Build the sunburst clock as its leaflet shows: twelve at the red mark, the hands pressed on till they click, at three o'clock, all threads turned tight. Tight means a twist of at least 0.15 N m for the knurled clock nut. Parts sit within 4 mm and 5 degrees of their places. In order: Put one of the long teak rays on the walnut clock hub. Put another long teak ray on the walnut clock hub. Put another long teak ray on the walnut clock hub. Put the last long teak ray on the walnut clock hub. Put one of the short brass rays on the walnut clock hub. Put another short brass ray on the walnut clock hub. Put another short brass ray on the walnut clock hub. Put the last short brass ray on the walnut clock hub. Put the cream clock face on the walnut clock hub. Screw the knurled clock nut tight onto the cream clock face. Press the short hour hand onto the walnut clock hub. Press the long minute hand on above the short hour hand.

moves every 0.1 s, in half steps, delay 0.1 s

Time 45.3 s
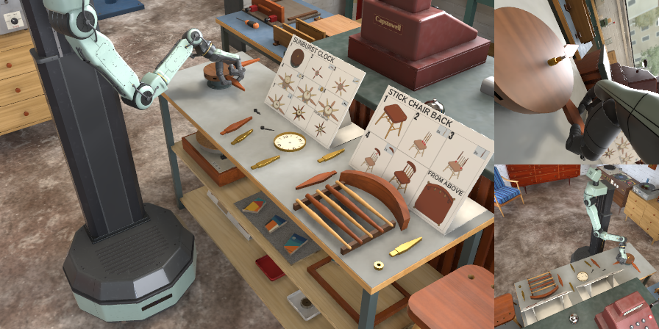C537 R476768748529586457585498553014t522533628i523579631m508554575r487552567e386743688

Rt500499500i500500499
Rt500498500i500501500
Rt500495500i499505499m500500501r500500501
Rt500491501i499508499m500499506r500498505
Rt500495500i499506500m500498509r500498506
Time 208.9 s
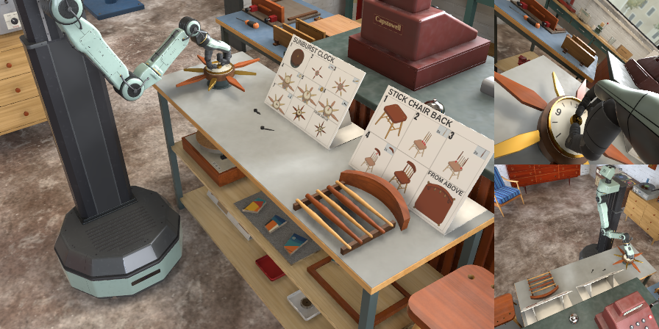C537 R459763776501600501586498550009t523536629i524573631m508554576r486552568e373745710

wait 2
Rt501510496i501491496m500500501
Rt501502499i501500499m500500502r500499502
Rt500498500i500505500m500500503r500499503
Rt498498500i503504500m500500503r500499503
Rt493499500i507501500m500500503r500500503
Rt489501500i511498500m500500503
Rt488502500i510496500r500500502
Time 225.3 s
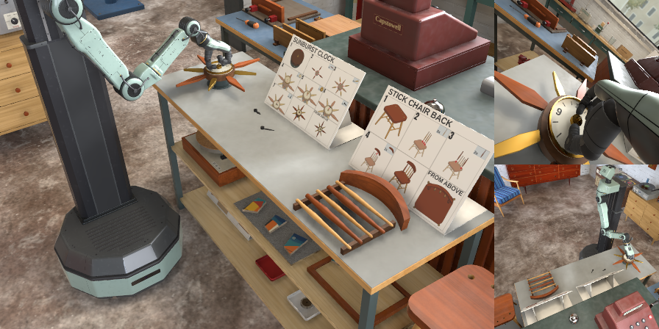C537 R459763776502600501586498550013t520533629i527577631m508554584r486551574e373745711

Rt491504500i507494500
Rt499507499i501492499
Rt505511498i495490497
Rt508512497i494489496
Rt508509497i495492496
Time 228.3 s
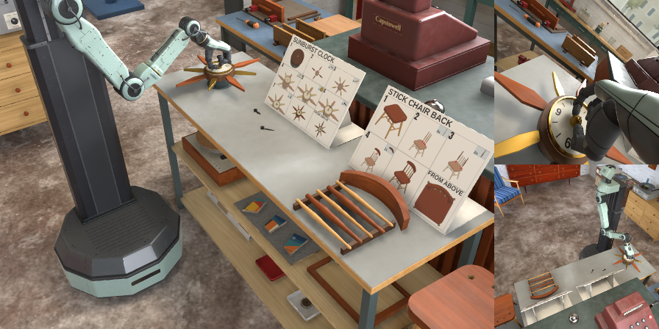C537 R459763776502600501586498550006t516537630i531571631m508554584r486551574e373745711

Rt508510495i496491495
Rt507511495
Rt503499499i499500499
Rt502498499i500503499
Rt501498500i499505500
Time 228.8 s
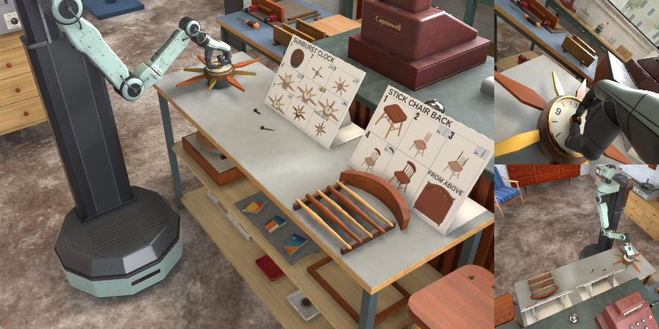C537 R459763776502600501586498550010t524535629i524574631m508554584r486551574e373745711

Rt498499500i502503500
Rt492500500i507501500
R500500500t487501500i511497500
Rt487503500i512495500
Rt492505500i506494500
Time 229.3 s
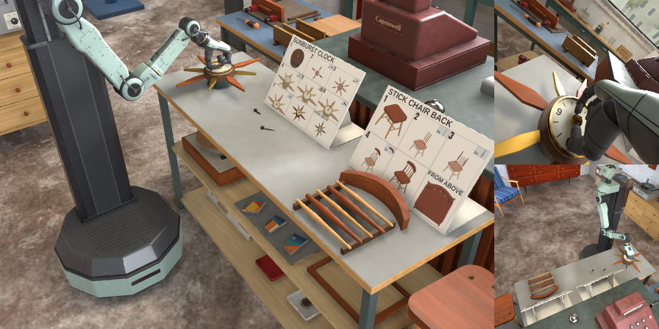C537 R459763776502600501586498550012t517534629i530577631m508554584r486551574e373745711

Rt501508499i500492498
Rt506511497i494489496
Rt507512497i494489496
Rt508508497i495492496
Rt509508497
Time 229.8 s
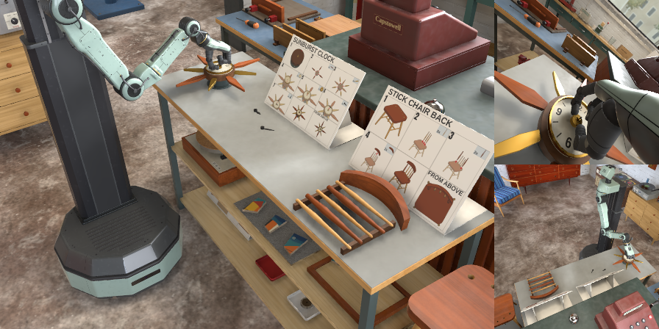C537 R459763776502600501586498550003t511540629i535569631m508554584r486551574e373745711

Rt510508496i495492495
Rt510508496i494493495
Rt510509495i494492495
Rt510510495i494492495
Rt509510495i496491495
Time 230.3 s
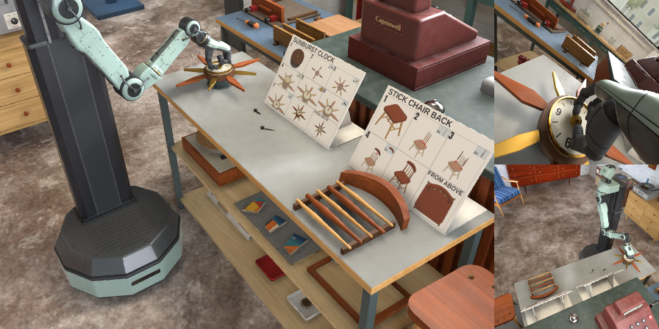C537 R459763776502600501586498550007t518537630i529572632m508554584r486551574e373745711

Rt508511495
Ri499490495
Rt502499499i498502499
Rt502498499i499505499
Rt500498499
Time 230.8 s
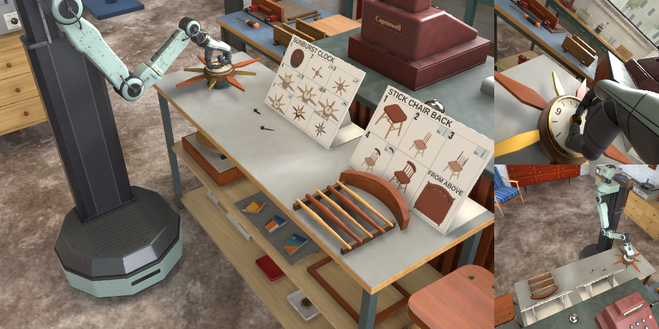C537 R459763776502600501586498550009t524535629i524573631m508554584r486551574e373745710

Rt495499500i505502500
Rt489501500i510498500
Rt486502500i513496500
Rt489504500i509495500
Rt497506499i502493499
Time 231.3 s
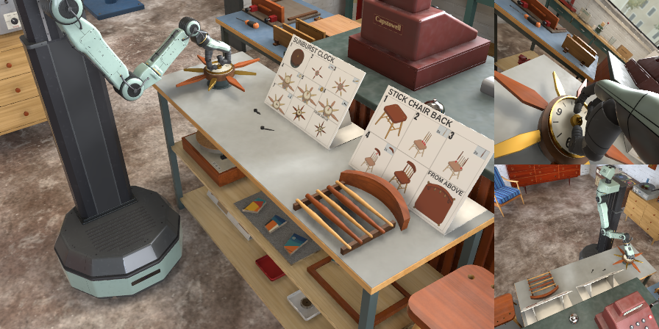C537 R459763776502600501586498550010t512535629i535575631m508554584r486551574e373745711

Rt504510498i496490497
Rt508512497i494488496
R500500500t508509498i495492497
Rt509508497i495492496
Ri494493495
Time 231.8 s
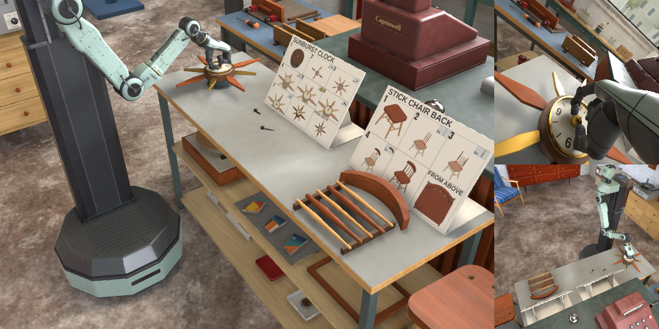C537 R459763776502600501586498550003t512539630i535569631m508554584r486551574e373745711

Rt509508496i494492495
Rt510509496i494492495
Rt510509496i495492495
Rt510510495i496491495
Ri497491495
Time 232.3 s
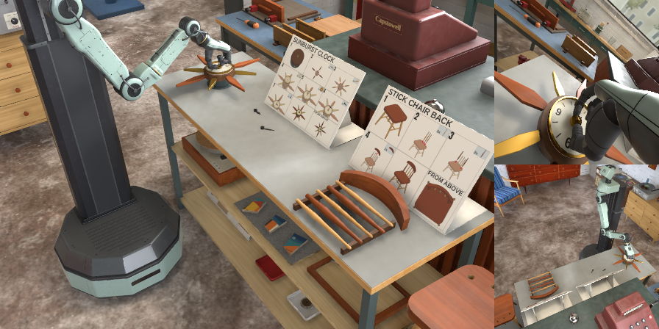C537 R459763776502600501586498550007t518537630i529572632m508554584r486551574e373745711

Rt507511495
Rt502499499i498501499
Rt502498499i499504499
Rt501498499i499505499
Rt497499500i503503500
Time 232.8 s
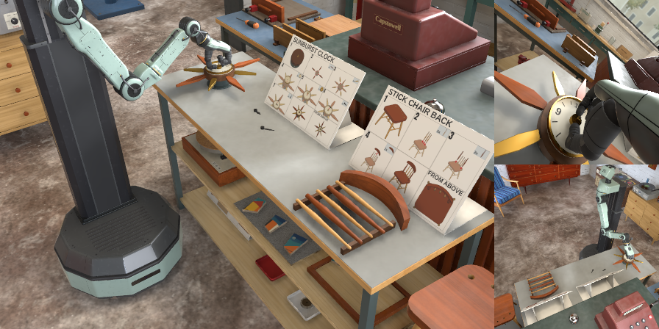C537 R459763776502600501586498550011t524535629i524575631m508554584r486551574e373745711

Rt491500500i508500500
Rt487502500i512496500
Rt487503500i511495500
Rt494505500i505494500
Rt502509499i499491498
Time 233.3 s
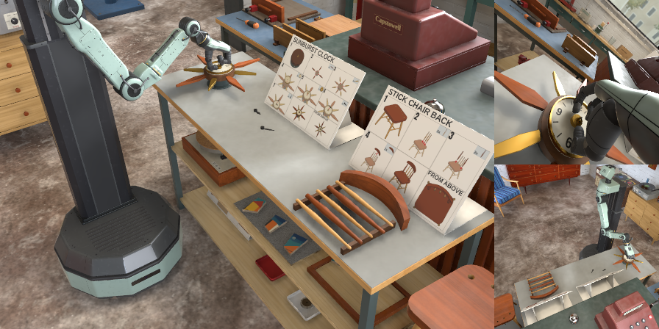C537 R459763776502600501586498550010t512535629i535574631m508554584r486551574e373745711

Rt507512497i494489496
Rt509509498i494491496
hold
Rt509508497
Rt509508496i495492495
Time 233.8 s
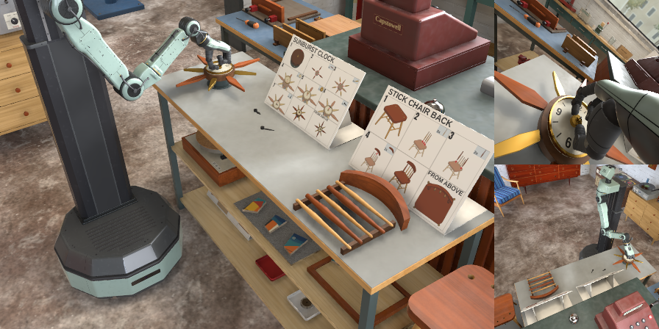C537 R459763776502600501586498550004t513539630i534570631m508554584r486551574e373745711

Rt509509496i494492495
Rt509509495i494492495
Rt509510495i495491495
Rt509511495i497491495
Rt508511495
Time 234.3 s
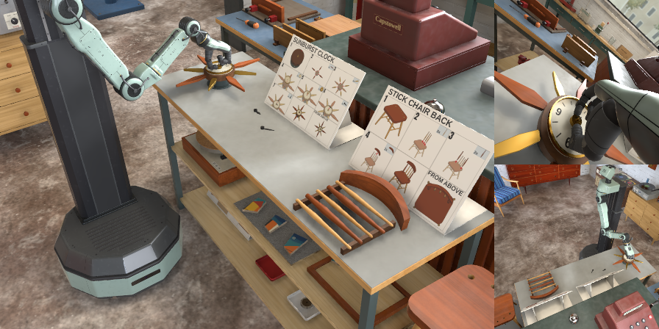C537 R459763776502600501586498550008t519536630i527573631m508554584r486551574e373745711

Rt503500499i498500499
Rt502499499i499503499
Rt501498499i499505499
Rt499498500i501503500
Rt494499500i506501500
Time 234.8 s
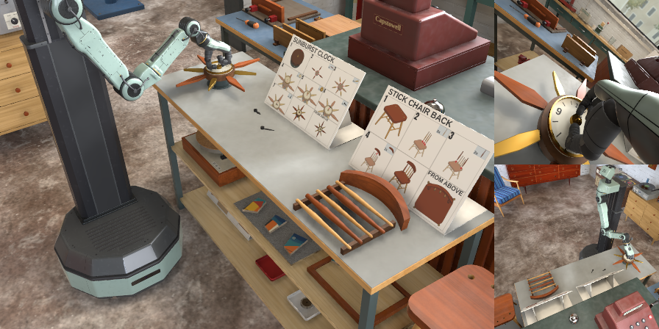C537 R459763776502600501586498550012t524534629i523577630m508554584r486551574e373745711

Rt488501500i511498500
Rt486503500i512495500
Rt491504500i508494500
Rt499507499i501492499
Rt505511498i495490497
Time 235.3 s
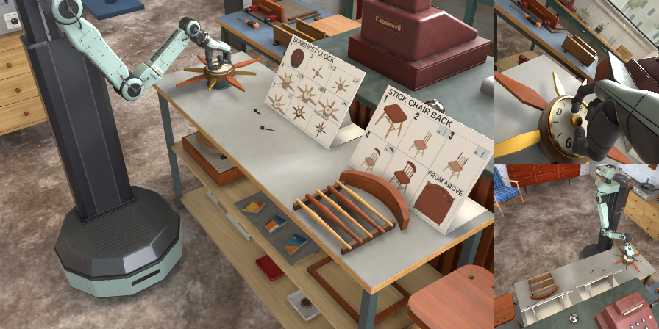C537 R459763776502600501586498550008t509536629i537572631m508554584r486551574e373745711

Rt508512497i494489496
Rt508509497i495492496
Rt509508497
Rt509508496i494492495
Rt510508496i494492495
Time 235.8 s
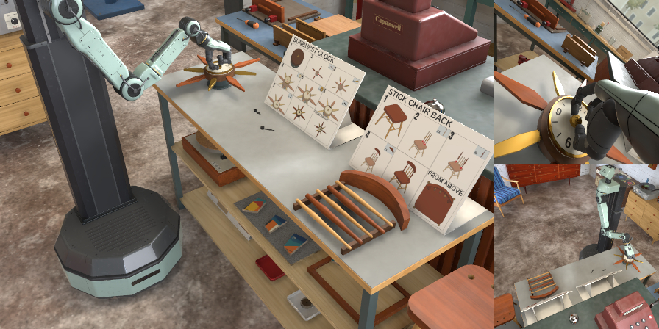C537 R459763776502600501586498550004t513539630i534569631m508554584r486551574e373745711

Rt510509496i494492495
Rt510510495i495492494
Rt509510495i496491495
Rt508511495
Ri499490495
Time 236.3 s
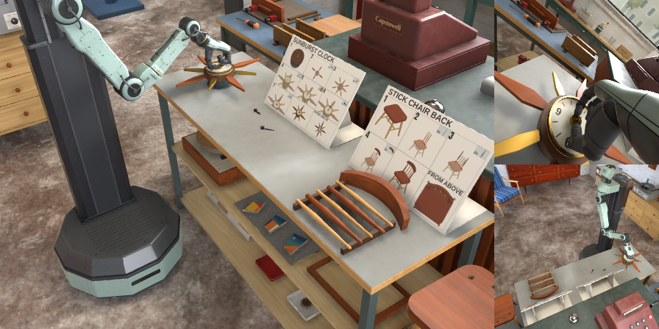C537 R459763776502600501586498550008t521536629i526573631m508554584r486551574e373745710

R500502502t502499499i498502499
Rt502498499i498505499
Rt501498500i500505500
Rt496499500i504502500
Rt490500500i509499500
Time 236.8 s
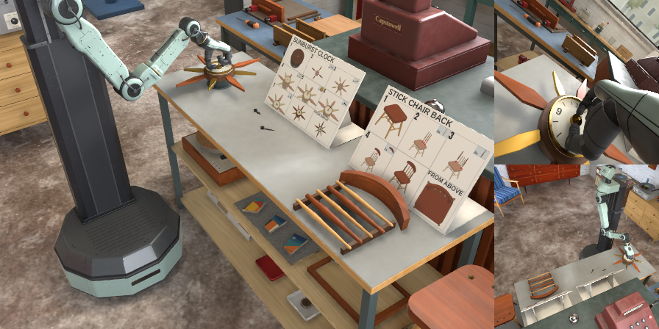C537 R459763776502600501586498550013t524534629i524577631m508554584r486551574e373745711

Rt486502500i512496500
Rt489504500i510495500
Rt496506499i504493499
Rt503510498i497491497
Rt507512497i494489496
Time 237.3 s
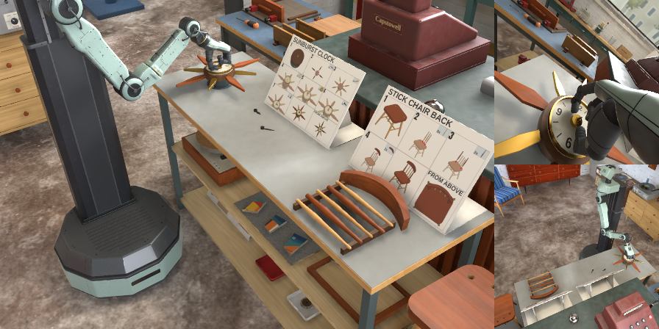C537 R459763776502600501586498550007t510537629i537572630m508554584r486551574e373745711

Rt509509498
Ri495492496
Rt509508497
Rt509508496i494492495
Rt509509495i494492495
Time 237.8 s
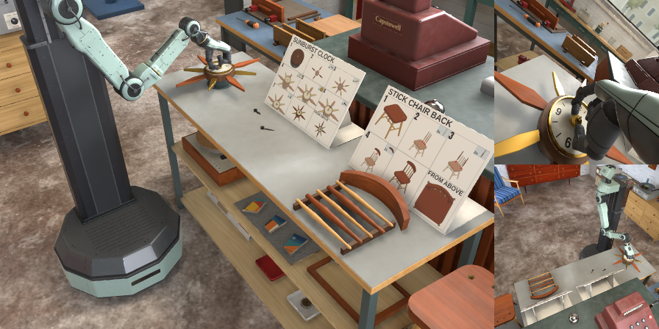C537 R459763776502600501586498550005t514538630i534570631m508554584r486551574e373745711

Rt510509495i494492495
Rt509510495i495491495
Rt509510495
Rt507511495i498490495
Rt503499499i498500499
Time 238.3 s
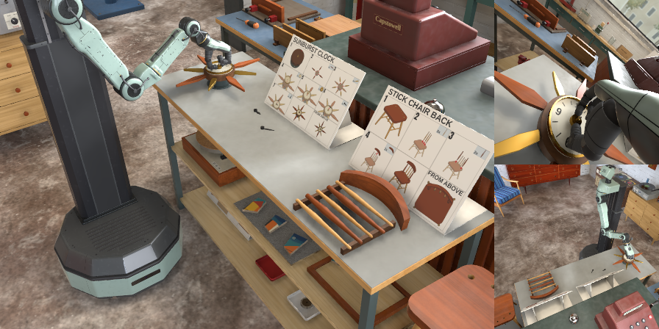C537 R459763776502600501586498550008t521536630i525573631m508554584r486551574e373745710

Rt502499499i499504499
Rt501498499i499505499
Rt498499500i502503500
Rt492500500i507501500
Rt488501500i512497500
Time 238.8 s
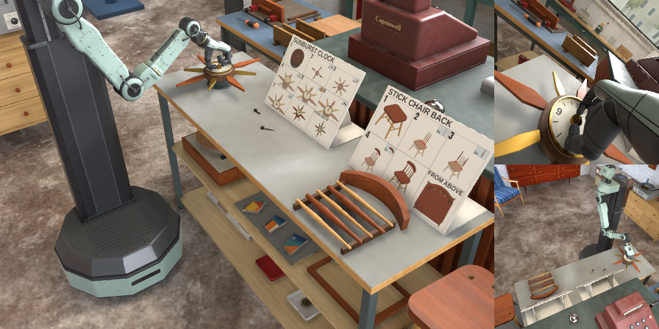C537 R459763776502600501586498550013t524534629i524577630m508554584r486551574e373745710

Rt487503500i512495500
Rt492504500i506494500
Rt500508499i499492499
Rt506511497i494489496
Rt507512497i494489496
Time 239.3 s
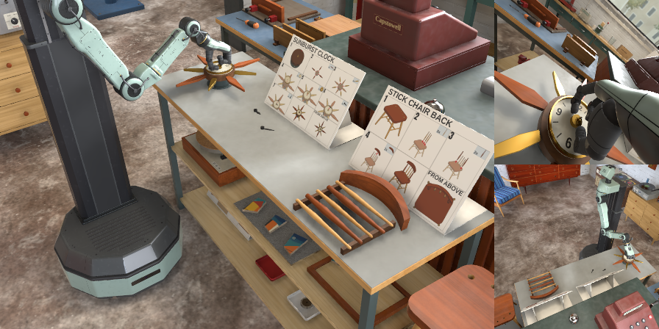C537 R459763776502600501586498550006t510538629i536571630m508554584r486551574e373745711

Rt508509497i495492496
Rt509508497
R500502500t510508496i495492495
Rt510508496i495492495
Rt510509496i494492495
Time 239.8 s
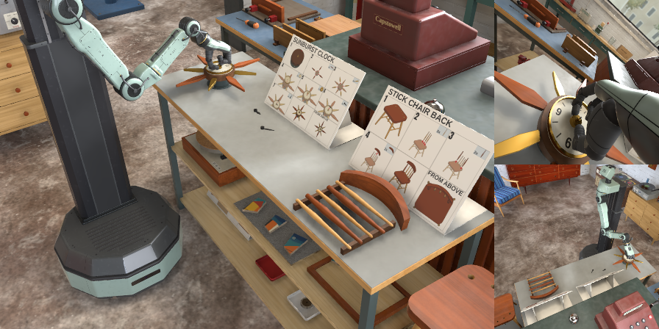C537 R459763776502600501586498550005t514538630i533570631m508554584r486551574e373745711

Rt510510495
Rt509510495i496491495
Rt508511495
hold
Rt502499499i498502499
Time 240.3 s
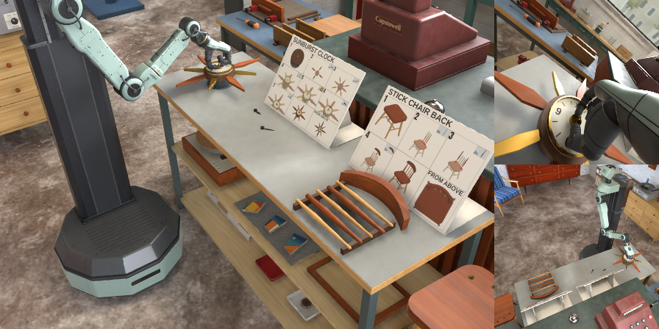C537 R459763776502600501586498550008t522536629i525573631m508554584r486551574e373745710

Rt502498499i499505499
Rt500498499
Rt495499500i505502500
Rt489501500i510499500
Rt486502500i513496500
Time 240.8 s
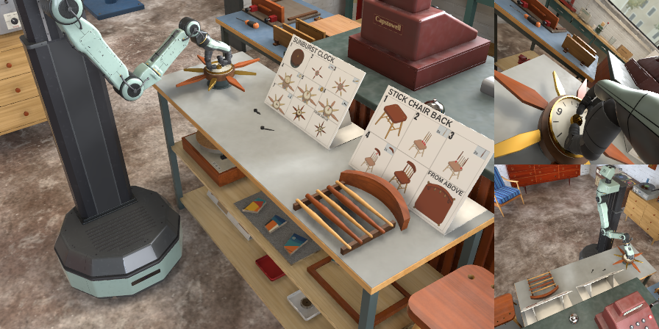C537 R459763776502600501586498550013t523534629i525577630m508554584r486551574e373745711

Rt490504500i509495500
Rt497506500i502493499
Rt504510498i496490497
Rt507512497i494488496
Rt508509498i495492497
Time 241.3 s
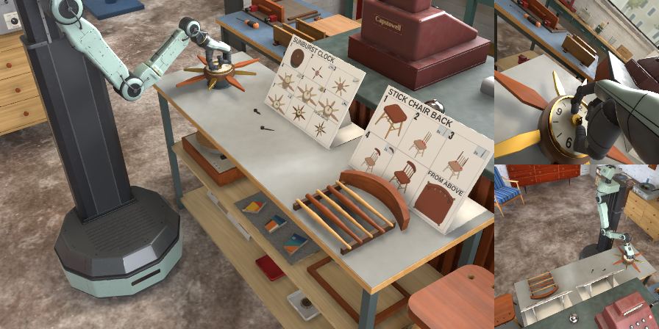C537 R459763776502600500586498550003t511539629i535569630m508554584r486551574e373745711

Ri495492496
Rt509508496i494492495
Rt509508496i494492495
Rt510509495i494492495
Rt510510495i495492495
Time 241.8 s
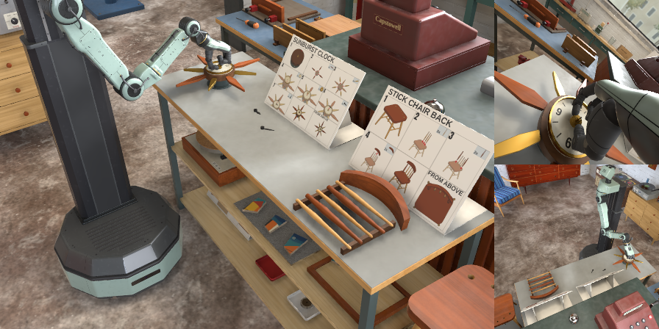C537 R459763776502600501586498550006t515537630i531571631m508554584r486551574e373745711

Rt509510495i496491495
Rt508511495
hold
Rt503499499i499501499
Rt502498499i499504499
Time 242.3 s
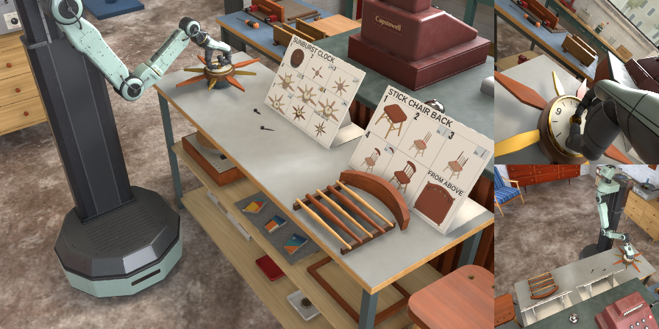C537 R459763776502600501586498550008t523536630i524573631m508554584r486551574e373745710

Rt501498499i499505499
Rt497499500i503503500
Rt491500500i508500500
Rt487502500i512497500
Rt487503500i511495500
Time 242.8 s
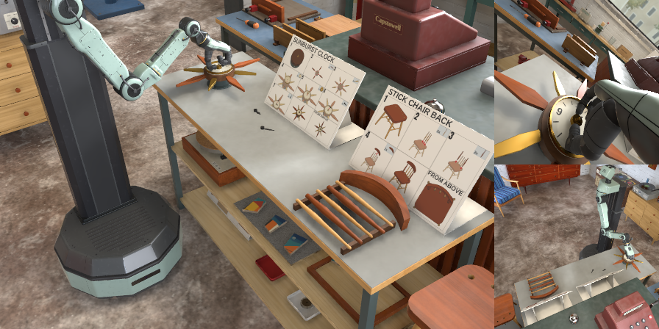C537 R459763776502600501586498550013t521534629i527578631m508554584r486551574e373745711

Rt494505500i505494500
Rt502509499i498491498
Rt507512497i494488496
Rt508509498i494490496
Rt508508497i495492496
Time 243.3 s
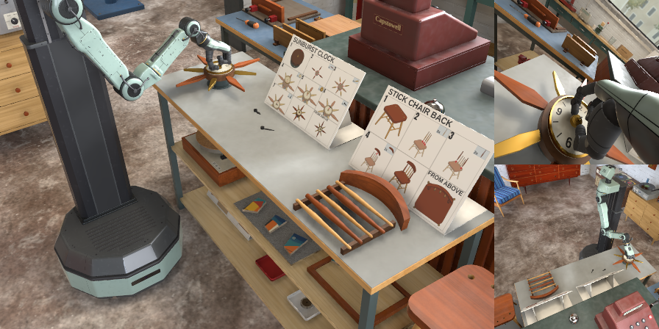C537 R459763776502600501586498550003t511539629i535569630m508554584r486551574e373745711

Rt508508497
Rt508508496
Ri496492495
Rt508509496i495492495
hold
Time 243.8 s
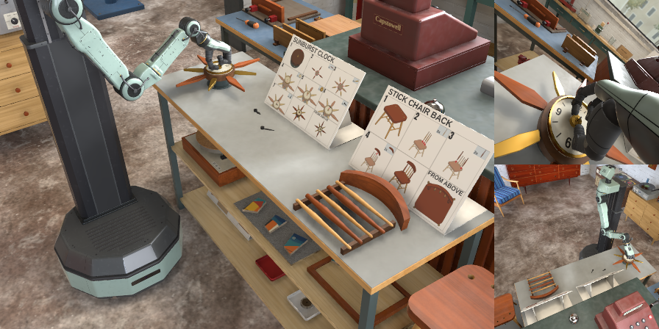C537 R459763776502600501586498550005t514538630i533570631m508554584r486551574e373745711

hold
R500502500t507510496i497491495
Rt500500499i499500499
Rt499499499i500503499
Rt498498499i502504499
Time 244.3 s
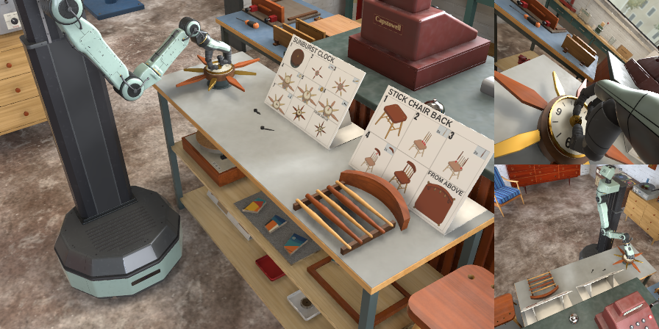C537 R459763776502600501586498550007t517537630i530572631m508554584r486551574e373745710

Rt498498500
Rt497499500i504501500
Rt495501500i505498500
Rt494502500i505497500
Rt497503500i503496500
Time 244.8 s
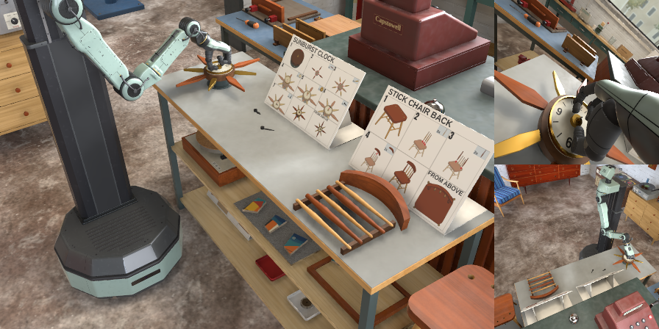C537 R459763776502600501586498550011t512535629i535575631m508554584r486551574e373745711

Rt502506499i498494499
Rt506511498i494490497
Rt508512497i493489496
Rt509509497i495491496
hold
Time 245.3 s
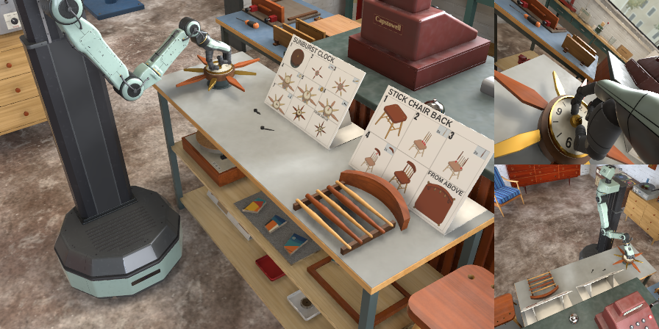C537 R459763776502600501586498550004t511539630i535570631m508554584r486551574e373745711

hold
Rt507509497
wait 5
Rt504509497i496493496
Rt500503498i499499498
Rt497499499i502503499
Rt498498499i501504499
